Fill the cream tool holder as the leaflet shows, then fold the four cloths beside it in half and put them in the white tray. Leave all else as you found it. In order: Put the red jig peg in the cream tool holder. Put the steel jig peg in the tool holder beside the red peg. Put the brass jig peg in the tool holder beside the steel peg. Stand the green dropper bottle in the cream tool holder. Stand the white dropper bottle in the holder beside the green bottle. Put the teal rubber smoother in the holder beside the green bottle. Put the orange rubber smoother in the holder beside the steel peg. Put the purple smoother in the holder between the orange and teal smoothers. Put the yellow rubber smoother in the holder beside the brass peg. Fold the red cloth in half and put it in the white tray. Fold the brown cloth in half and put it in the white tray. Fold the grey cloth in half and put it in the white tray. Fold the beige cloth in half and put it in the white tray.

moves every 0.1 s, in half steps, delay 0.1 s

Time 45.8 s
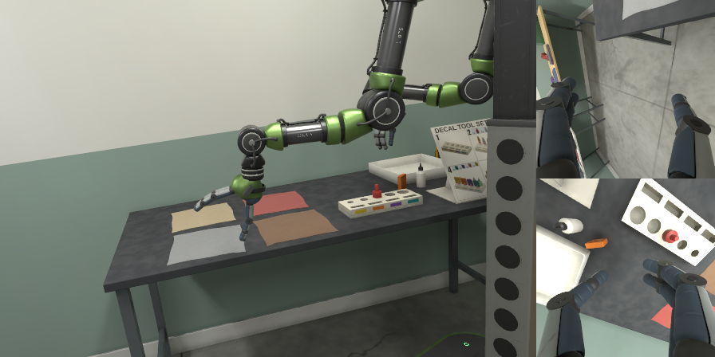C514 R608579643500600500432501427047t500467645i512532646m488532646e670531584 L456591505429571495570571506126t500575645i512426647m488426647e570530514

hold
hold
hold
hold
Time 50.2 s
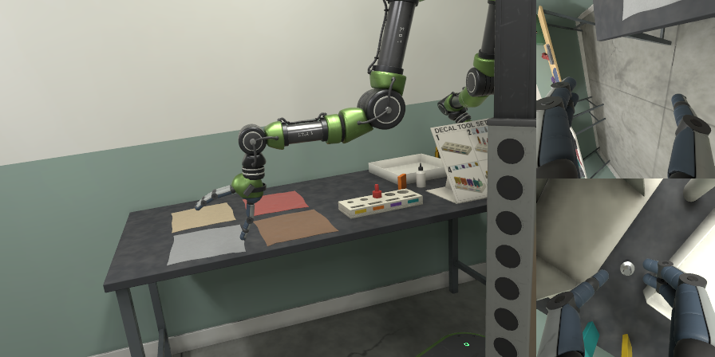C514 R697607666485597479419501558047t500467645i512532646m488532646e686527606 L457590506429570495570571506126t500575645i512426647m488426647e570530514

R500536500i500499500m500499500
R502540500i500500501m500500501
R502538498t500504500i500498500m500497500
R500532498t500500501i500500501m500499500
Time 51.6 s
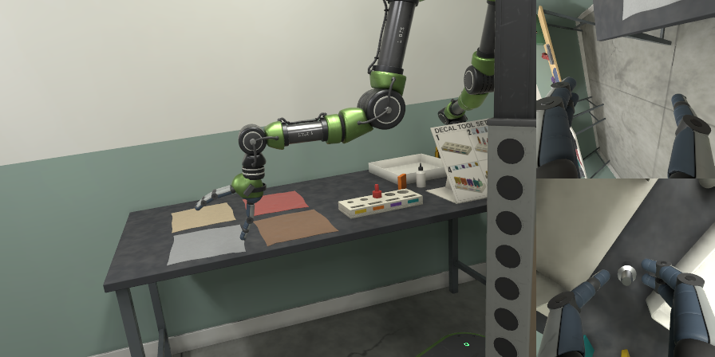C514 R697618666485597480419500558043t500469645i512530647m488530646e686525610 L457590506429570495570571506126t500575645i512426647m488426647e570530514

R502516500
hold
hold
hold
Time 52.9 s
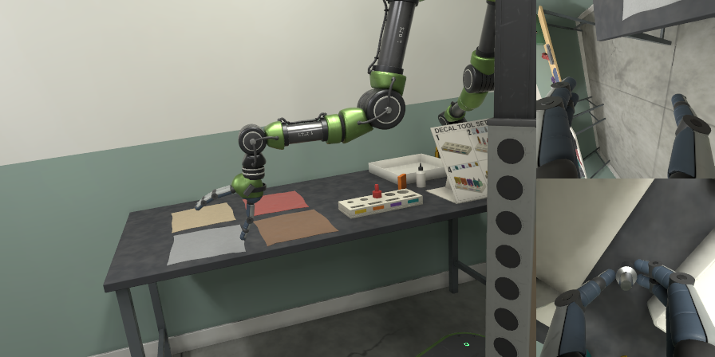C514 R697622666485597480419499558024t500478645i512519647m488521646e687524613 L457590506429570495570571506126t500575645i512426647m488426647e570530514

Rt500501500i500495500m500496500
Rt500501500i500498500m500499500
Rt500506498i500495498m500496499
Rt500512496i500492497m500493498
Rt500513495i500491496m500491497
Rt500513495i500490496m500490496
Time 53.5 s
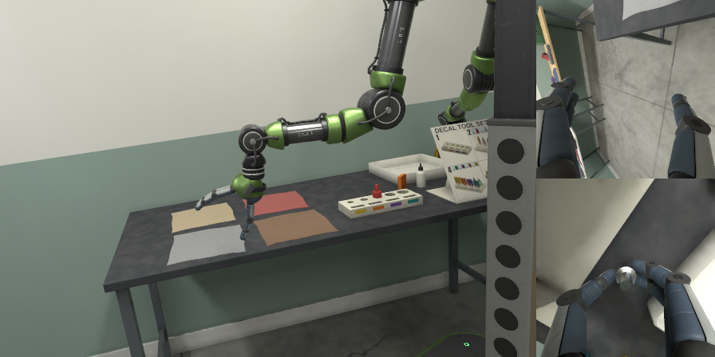C514 R697622666485597480419499558020t500480645i512516647m488518647e687524613 L457590506429570495570571506126t500575645i512426647m488426647e570530514

Rt500512496
hold
Rm500490497
hold
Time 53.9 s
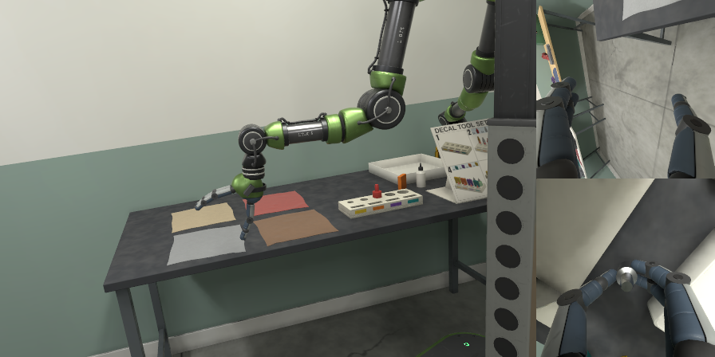C514 R697622666485597480419499558019t500481645i512516646m488518646e687524613 L457590506429570495570571506126t500575645i512426647m488426647e570530514

hold
R500480500500498500500
R500458500500496498500
R500430502500492498500
R495412503500488498500
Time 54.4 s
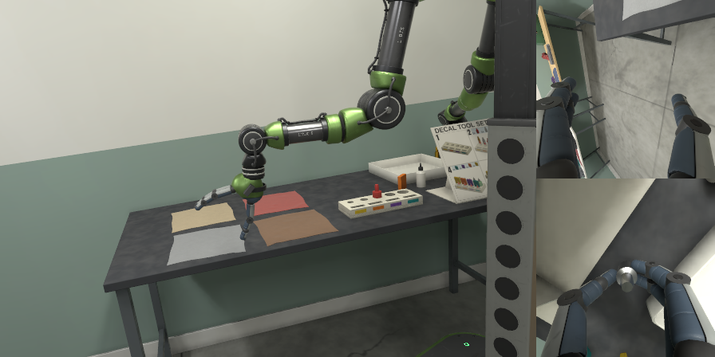C514 R697619666486597480418500557019t500481645i512516646m488518646e686525611 L457590506429570495570571506126t500575645i512426647m488426647e570530514

R488404510500478500500
R476406518500470500500
R469420527500464500500
R462436529500462500500
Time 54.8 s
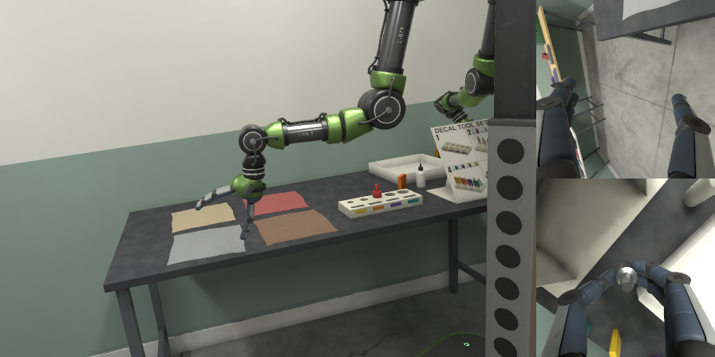C514 R695604668489597479412500547019t500481645i512516646m488518646e685527605 L457590505429570495570571506126t500575645i512426647m488426647e570530514

R454450528500460500500
R449458523500460500500
R440464515500460500500
R432468505500460500500
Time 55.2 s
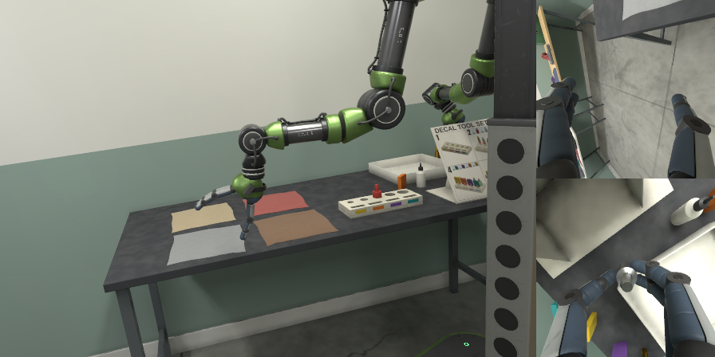C514 R687594673494597477403500526019t500481645i512516646m488518646e682527605 L457590506429570495570571506126t500575645i512426647m488426647e570530514

R423472500500460500500
R418476495500460500500
R416478494500458502500
R414478492500458502500
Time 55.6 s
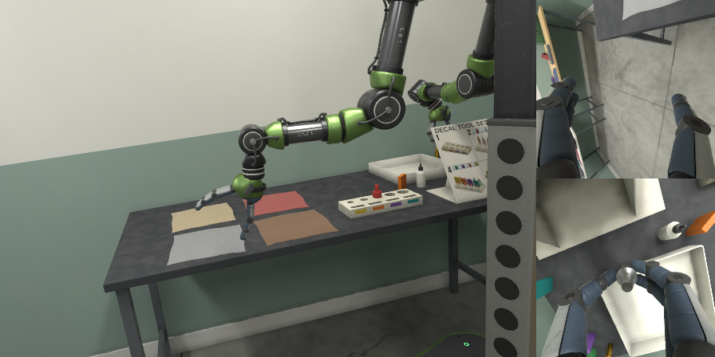C514 R675589674501597476400501502019t500481645i512516646m488518646e677527604 L457590506429570495570571506126t500575645i512426647m488426647e570530514

R414478492500460502500
R414478492500460500500
R416480490500460500500
R417480486500460500500
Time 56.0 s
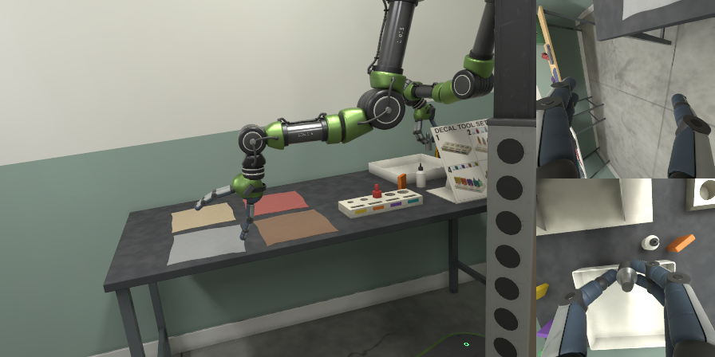C514 R660586673506597477403501477019t500481645i512516646m488518646e673528602 L457590506429570495570571506126t500575645i512426647m488426647e570530514

R419484478500460502500
R418490470500460502500
R422496461500460502500
R424500451500460500500
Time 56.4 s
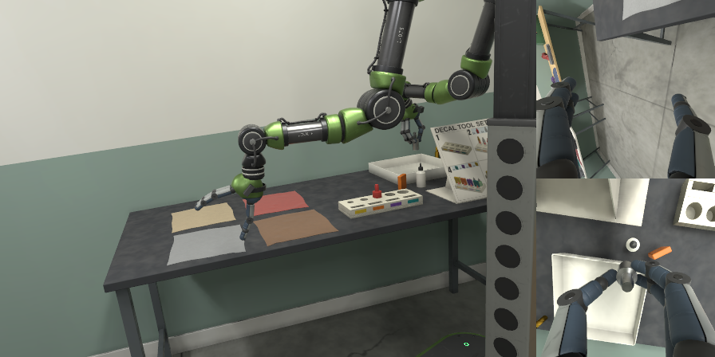C514 R645584670512597479411501454019t500481645i512516646m488518646e669528600 L457590506429570495570571506126t500575645i512426647m488426647e570530514

R425502445500460500500
R426504441500460502500i500492497m500489496
R426506439500460502500
R428506438500460502500
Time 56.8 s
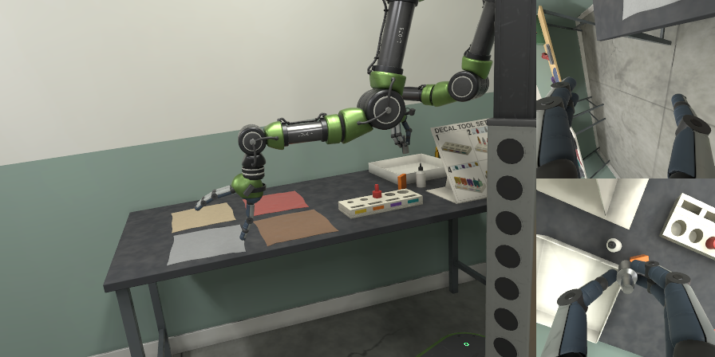C514 R631584661517597482425501434018t500481645i512515646m488519647e667528595 L457590505429570495570571506126t500575645i512426647m488426647e570530514

R426506437500460502500
R428506438500460500500
R426508437500460500500
R428508438500460500500
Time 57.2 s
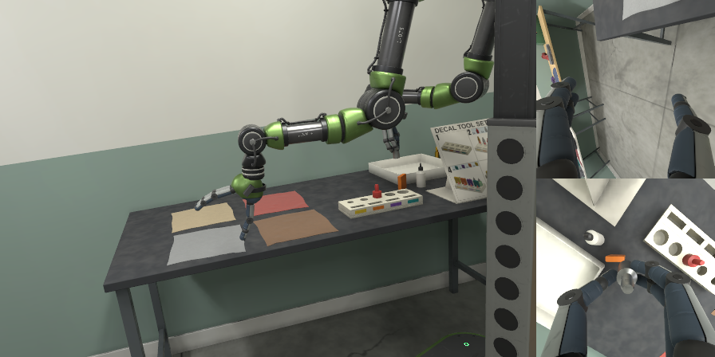C514 R618586650521597487444501417018t500481645i512515646m488519647e665529590 L457590505429570495570571506126t500575645i512426647m488426647e570530514

R426508437498460502500
R428506438498460502500
R428506438500460502500
R428506438500460502500
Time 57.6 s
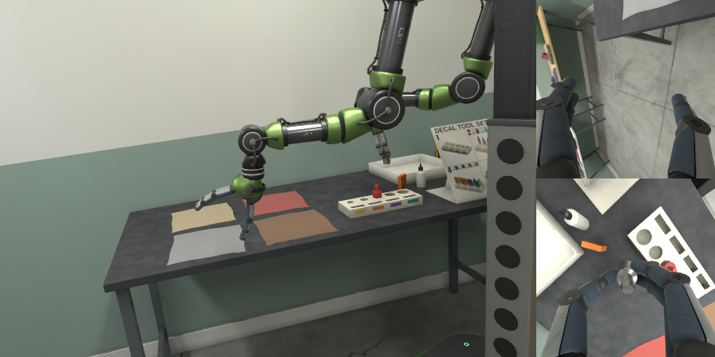C514 R605588640524597492465501406018t500481645i512515646m488519647e662529587 L457590505429570495570571506126t500575645i512426647m488426647e570530514

R426506439500460502500
R426506437498460502500
R428510438500460500500
R430518438500460500500
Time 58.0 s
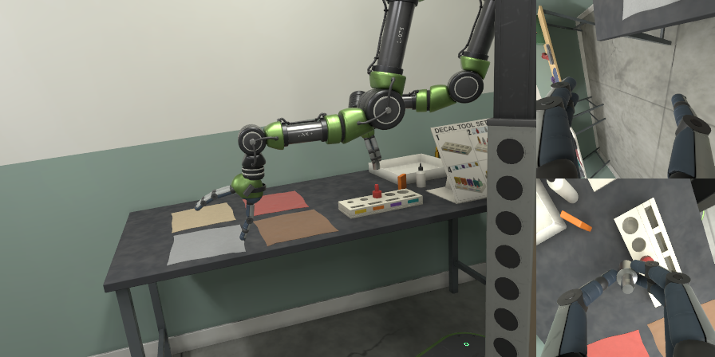C514 R592589629525597498489501401018t500481645i512515646m488519647e658528584 L457590505429570495570571506126t500575645i512426647m488426647e570530514

R436538441500462502500
R447560447498466502500
R463574458500474502500m500488495
R477578469500482502500
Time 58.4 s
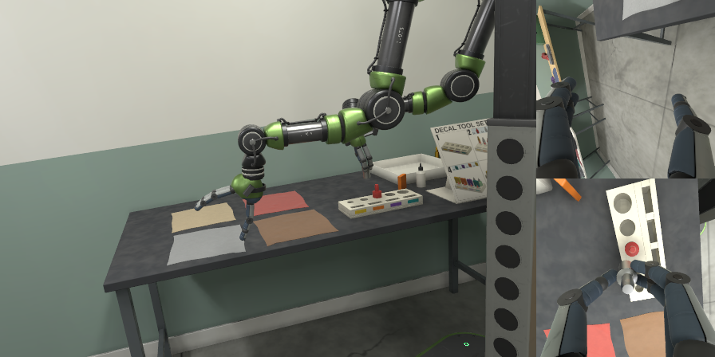C514 R580595619525597503512500401018t500481645i512515646m488519647e652526582 L457590505429570495570571506126t500575645i512426647m488426647e570530514

R488566479500488502500
R494550487
R499526494
hold
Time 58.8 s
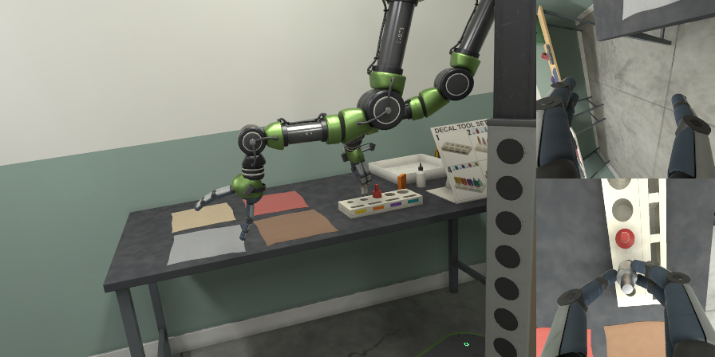C514 R577608615524597506521500402018t500481645i512515646m488518646e647524581 L457590505429570495570571506126t500575645i512426647m488426647e570530514

R502500498
hold
hold
R504502501497500504500
R504506501497500507500
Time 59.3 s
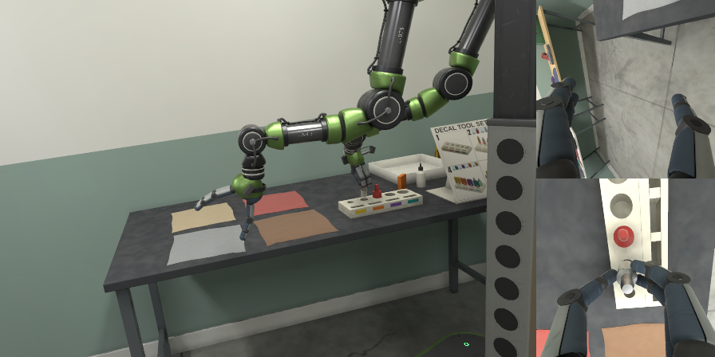C514 R576609614524597505521500402018t500481645i512515646m488518646e647524581 L457590505429570495570571506126t500575645i512426647m488426647e570530514

R506510501494500509500
R506510499494500509500
R504508501494500509500
R504508501497500507500
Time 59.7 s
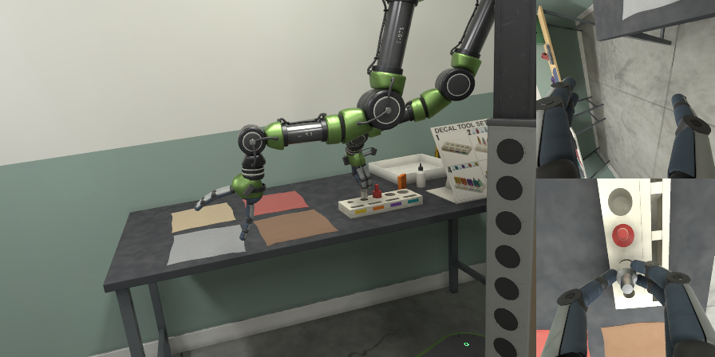C514 R577611614520598503521498402018t500481645i512515646m488518646e649525581 L457590505429570495570571506126t500575645i512426647m488426647e570530514

hold
hold
R502498498500500502500
hold
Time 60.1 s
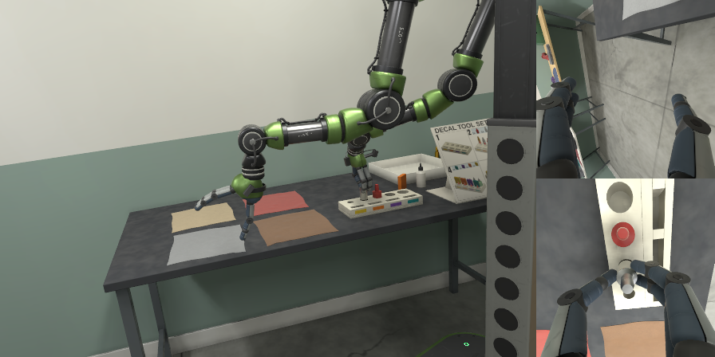C514 R577613615517599501521497402018t500481645i512515646m488518646e651526582 L457590505429570495570571506126t500575645i512426647m488426647e570530514

hold
R502500498
R502504498
R502508500
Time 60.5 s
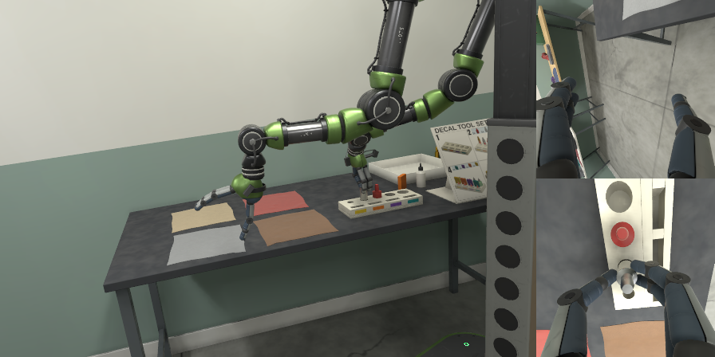C514 R577613614516599501521497402018t500481645i512515646m488518646e651526582 L457590505429570495570571506126t500575645i512426647m488426647e570530514

R502510500
R502514500
R502516498
R504518499
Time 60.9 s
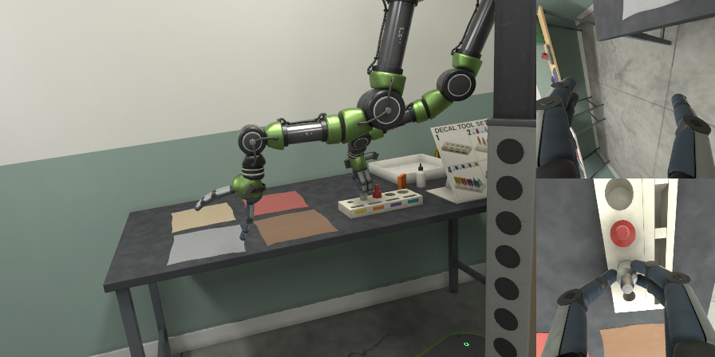C514 R577615615516599501521497402018t500481645i512515646m488518646e650525582 L457590505429570495570571506126t500575645i512426647m488426647e570530514

R504516499
R502516498500500502500
R502512500
R502510500
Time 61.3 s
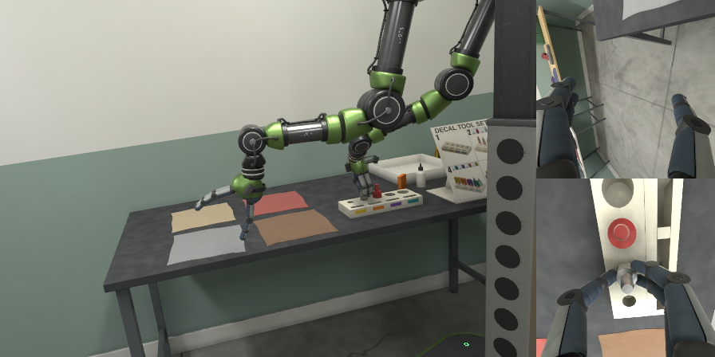C514 R577619614516599501521497402018t500481645i512515646m488518646e648525582 L457590505429570495570571506126t500575645i512426647m488426647e570530514

R502506500
hold
hold
hold
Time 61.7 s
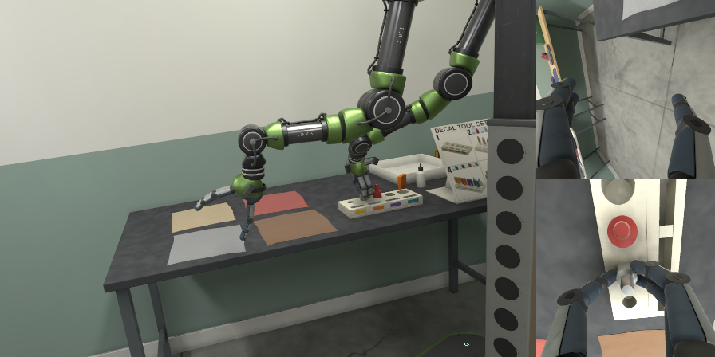C514 R577620615515599501521498402018t500481645i512515646m488518646e647524582 L457590505429570495570571506126t500575645i512426647m488426647e570530514

R504500499
Rt500508498i500495499m500490497
R504498499t500503499i500498499m500497499
Rt500499500i500501500m500501500
Rt500498500i500502500m500502500
Rt500497500i500503500m500503500
Rt500496500i500504500m500504500
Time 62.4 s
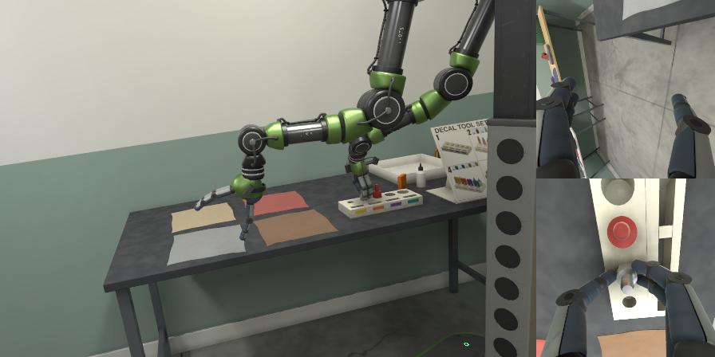C514 R577620614516599501521497402022t500479645i512517646m488521646e647524582 L457590505429570495570571506126t500575645i512426647m488426647e570530514

Rt500493500i500509500m500507500
Rt500495500m500505500
Ri500506500
hold
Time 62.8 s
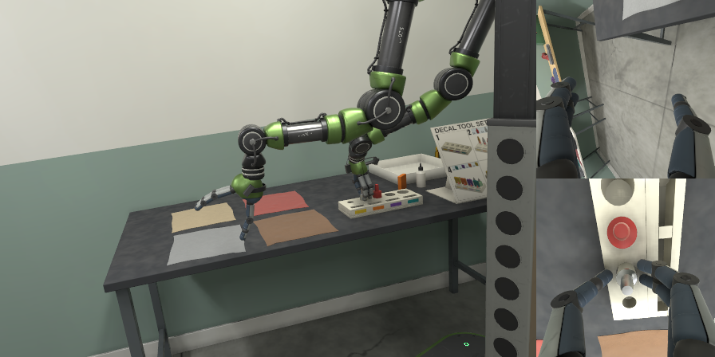C514 R577620614516599501521497402035t500473645i512525646m488527646e648524582 L457590505429570495570571506126t500575645i512426647m488426647e570530514

hold
hold
R502482498502500502500
R502462498501500504500
R504440501503500507500
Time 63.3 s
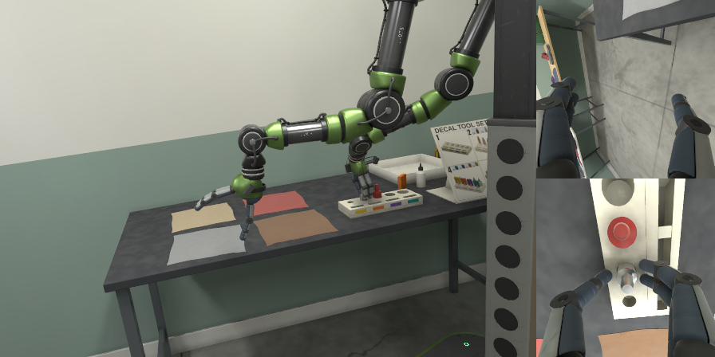C514 R577618614515599501521498402037t500473645i512526646m488527646e648525582 L457590505429570495570571506126t500575645i512426647m488426647e570530514

R505424505503502507500t500499500i500501500
R511416518502510509500
R516414532500518508500t500498500i500502500m500501500
R524422545500526508500
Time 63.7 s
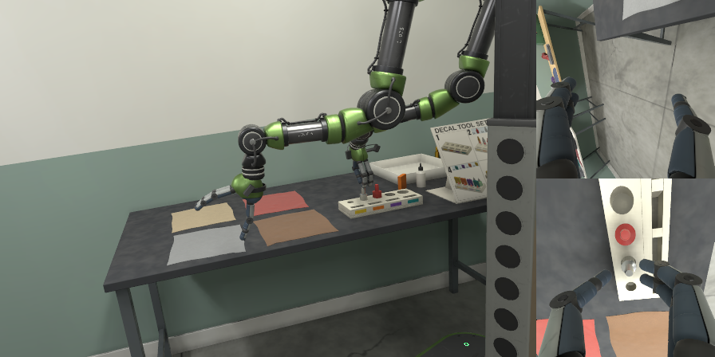C514 R577606616510599502518500402038t500472645i512527646m488527646e656528581 L457590505429570495570571506126t500575645i512426647m488426647e570530514

R526430554500532508500m500502500
R530440557500534508500m500501500
R528442556501534506500t500499500i500501500m500501500
R530444557501534506500m500501500
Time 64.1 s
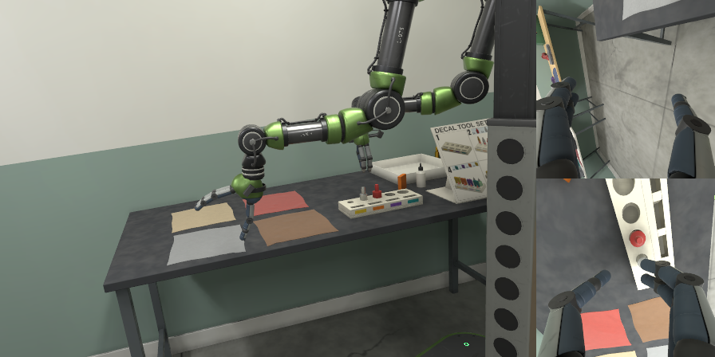C514 R581594625505600501500501400040t500471645i512528646m488528646e661529582 L457590505429570495570571506126t500575645i512426647m488426647e570530514

R528444556501534506500i500501500
R527448552501532506500m500501500
R524454547501530504500
R520464536501524504500
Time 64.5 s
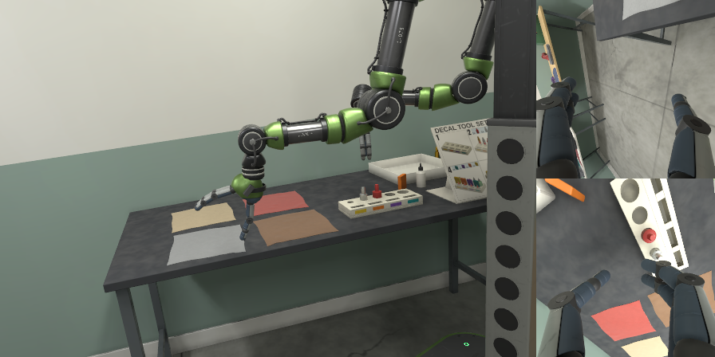C514 R586584635502600500480500402042t500470645i512529646m488529646e661529584 L457590505429570495570571506126t500575645i512426647m488426647e570530514

R515474527500516502500
R510484514500508502500
hold
hold
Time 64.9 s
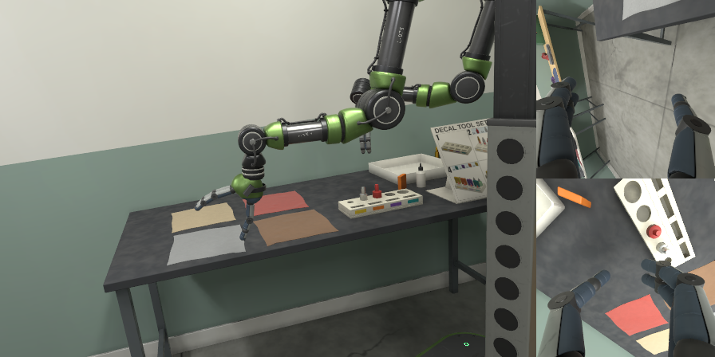C514 R588580639500600500471500404042t500470645i512529646m488529646e661529586 L457590505429570495570571506126t500575645i512426647m488426647e570530514

hold
B501499500
B505492500
B512479500
R505500505 B520466499
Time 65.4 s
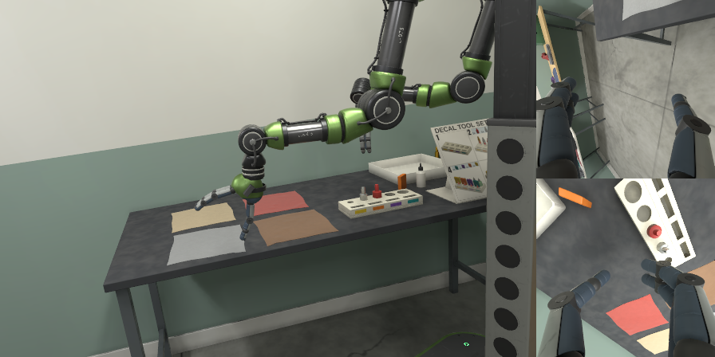C514 R588580640500600500471500404042t500470645i512529646m488529646e662529587 L457591506429571495570571506126t500575645i512426647m488426647e570530515

B526458499
B528455499
B525459499
B518470500
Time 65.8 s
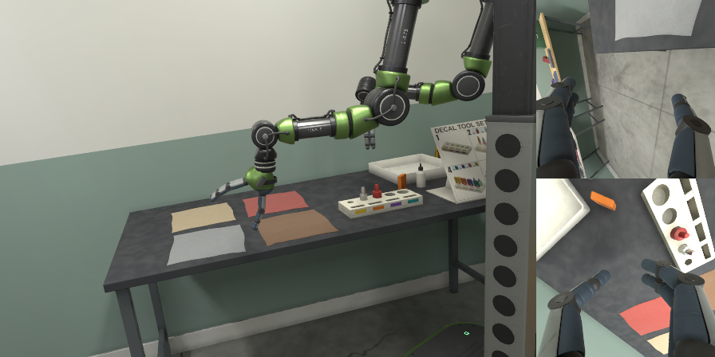C514 R598580658500600500470500404042t500470645i512529646m488529646e671529604 L466590525429570495570571505126t500575645i512426647m488426647e580530532

B509486500
hold
hold
hold
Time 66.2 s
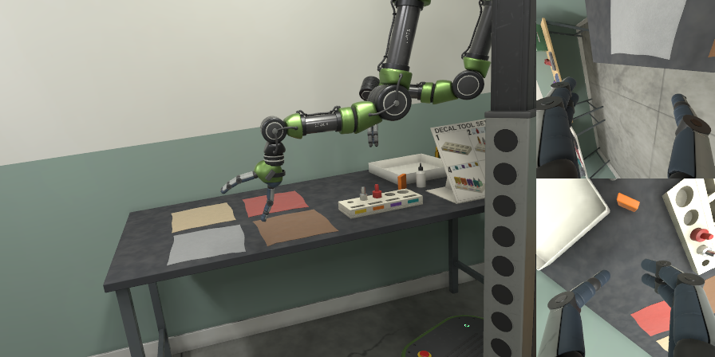C514 R602580668500600499470499404042t500470645i512529646m488529646e675529613 L471590534429570495570571505126t500575645i512426647m488426647e583530541

hold
hold
hold
hold
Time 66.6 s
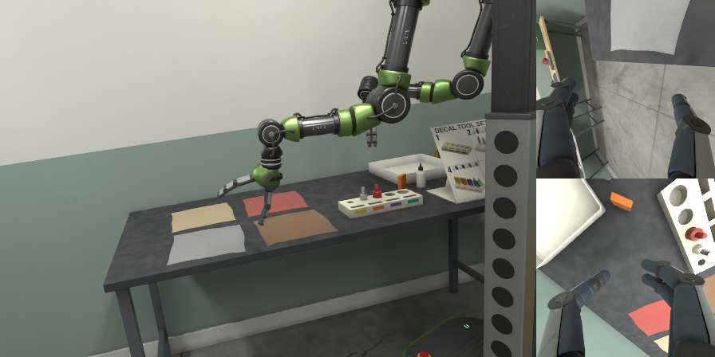C514 R601580666500600500470500404042t500470645i512529646m488529646e674529612 L469591532429570495570571506126t500575645i512426647m488426647e583530540

hold
hold
hold
hold
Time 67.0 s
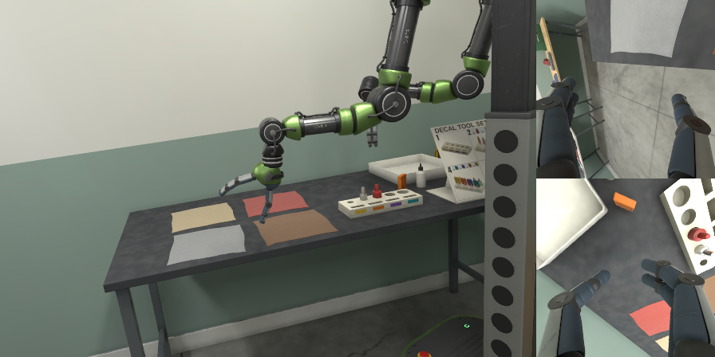C514 R601580667500600500470500404042t500470645i512529646m488529646e674529613 L470590533429570495570571505126t500575645i512426647m488426647e583530541

hold
R517498517500502500500
R529496532500506500500
R543494551500508500500
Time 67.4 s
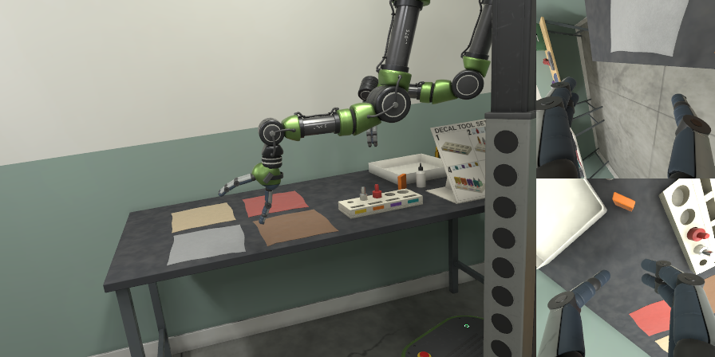C514 R601580667500600500470500405042t500470645i512529646m488529646e674529613 L470590533429570495570571505126t500575645i512426647m488426647e583530541

R553494565500510500500
R561494576500512500500
R566494583500514500500
R569492588500514500500
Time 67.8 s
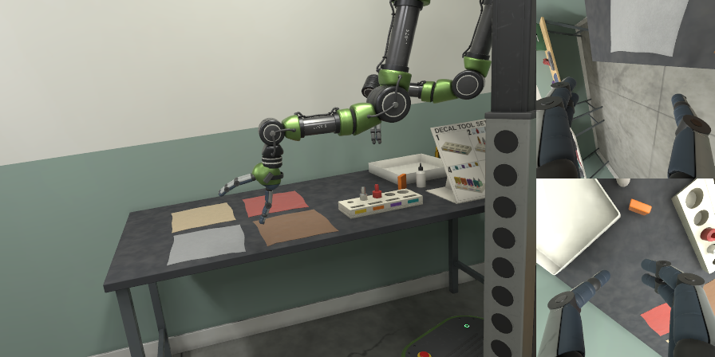C514 R609579677500600500465500406042t500470645i512529646m488529646e676529615 L470590533429570495570571505126t500575645i512426647m488426647e583530541

R571492588502514500500
R571492588502514500500
R571492588502514500500
R571492588500514500500
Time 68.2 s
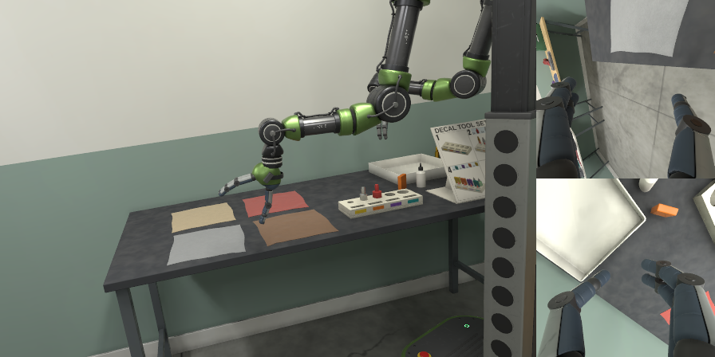C514 R621578693500600500457499410042t500470645i512529646m488529646e678528619 L470590533429570495570571505126t500575645i512426647m488426647e583530541

R571492588500514500500
R571492588500514500500
R571492588502514498500
R571494588502514498500
